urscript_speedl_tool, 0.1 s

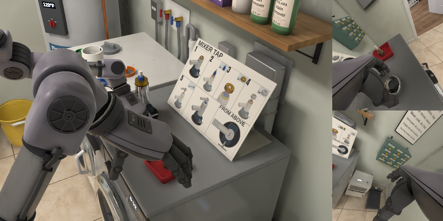R -33 419 403, 0 100 0, 99 0 15, 96, tips 15 -12 123, 26 105 124, 5 106 125, -16 106 122, -40 102 103. L -130 778 951, 0 100 0, -69 0 73, 66, tips 15 -6 125, 24 -88 126, 5 -87 125, -11 -40 66, -27 -38 59. Base. Camera 822, 0 59 81, 100 1 0

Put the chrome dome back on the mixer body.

speedl(in_tool([0.000, 0.000, 0.000, 0.00, 0.00, 0.00]), a=5) # right
rq_move(0) # right
set_thumb([0.000, 0.000, 0.000]) # right
set_index([0.000, 0.000, 0.000]) # right
set_middle([0.000, 0.000, 0.000]) # right
set_ring([0.000, 0.000, 0.000]) # right
set_little([0.000, 0.000, 0.000]) # right
speedl(in_tool([0.005, -0.004, 0.078, 0.00, 0.00, 0.00]), a=5) # left
rq_move(101) # left
set_thumb([0.000, 0.000, 0.000]) # left
set_index([0.000, 0.000, 0.000]) # left
set_middle([0.000, 0.010, 0.000]) # left
set_ring([0.000, 0.000, 0.000]) # left
set_little([0.000, 0.000, 0.000]) # left
set_base([0.000, 0.000, 0.00])
